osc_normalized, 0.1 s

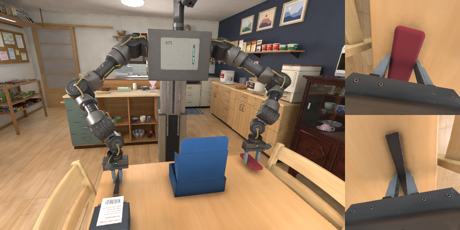R 411 -336 726, 0 1 -100, 8 -100 -1, 17. L 364 382 751, 0 0 -100, -1 -100 0, 57. Base. Camera 1139 -186 1290, -94 14 -31, 14 99 2

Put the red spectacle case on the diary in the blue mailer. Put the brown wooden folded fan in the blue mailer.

[0.000, 0.000, 0.000, 0.000, 0.000, 0.000, 0.98, 0.011, -0.046, 0.085, 0.000, -0.009, -0.106, 0.14, 0.000, 0.000, 0.000]
